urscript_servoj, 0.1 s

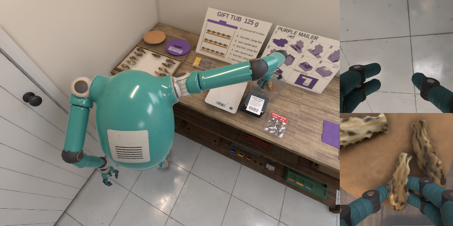R joints 89 121 -99 67 -49 73 -26, 282 -728 786, -5 10 -99, -95 30 7, 18, tips 0 -17 145, 12 17 147, -12 19 146. L joints -33 13 -17 79 -164 30 -39, -250 251 340, -30 -11 -95, 77 -61 -17, 39, tips 0 29 146, 12 -28 146, -12 -28 146. Torso joints 324. Base. Camera -454 -212 1678, 51 4 -86, 4 -100 -3
servoj([1.5549, 2.1148, -1.7354, 1.1670, -0.8582, 1.2714, -0.4452]) # right
rq_move(219) # right
set_thumb([0.000, -0.017, 0.145]) # right
set_index([0.012, 0.017, 0.147]) # right
set_middle([-0.012, 0.019, 0.146]) # right
servoj([-0.5833, 0.2349, -0.2929, 1.3777, -2.8568, 0.5236, -0.6833]) # left
rq_move(175) # left
set_thumb([0.000, 0.029, 0.146]) # left
set_index([0.012, -0.028, 0.146]) # left
set_middle([-0.012, -0.028, 0.146]) # left
set_torso([0.324])
set_base([0.000, 0.000, 0.0000])

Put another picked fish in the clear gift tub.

rq_move(210) # right
set_thumb([0.000, -0.020, 0.145]) # right
set_index([0.012, 0.020, 0.147]) # right
set_middle([-0.012, 0.022, 0.146]) # right
rq_move(174) # left
set_thumb([0.000, 0.028, 0.145]) # left
